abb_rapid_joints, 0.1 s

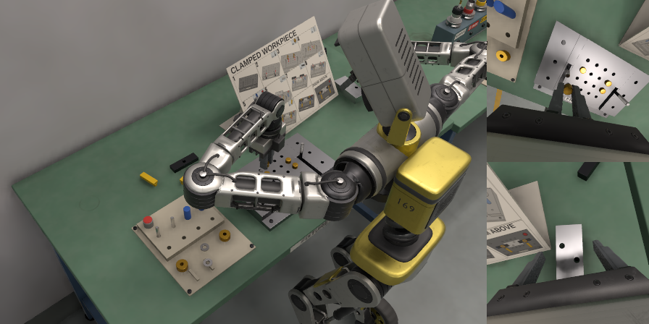R joints 103 91 -116 114 -111 52 31, 433 -428 55, 50 -1 -87, -2 -100 0, 93. L joints 96 47 -85 129 99 -95 91, 324 145 144, 0 0 -100, 16 -99 0, 17. Torso joints 408. Base. Camera -303 875 1185, 48 -48 -74, -71 -71 1
T_ROB_R: MoveAbsJ [103.2,91.4,-115.9,114.2,-110.7,51.9,31.2], vmax, fine, tool0;
T_ROB_R: g_MoveTo 92.6;
T_ROB_L: MoveAbsJ [95.7,47.0,-84.7,128.8,98.9,-95.1,91.5], vmax, fine, tool0;
T_ROB_L: g_MoveTo 16.6;
Set_torso [408.0];
Set_base [0.0,0.0,0.0];

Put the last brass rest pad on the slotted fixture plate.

T_ROB_R: MoveAbsJ [103.2,91.4,-115.9,114.3,-110.7,51.9,31.2], vmax, fine, tool0;
T_ROB_L: MoveAbsJ [91.5,41.4,-88.0,128.3,92.8,-91.8,97.2], vmax, fine, tool0;
T_ROB_L: g_MoveTo 0.0;
Set_base [-0.1,0.0,0.0];
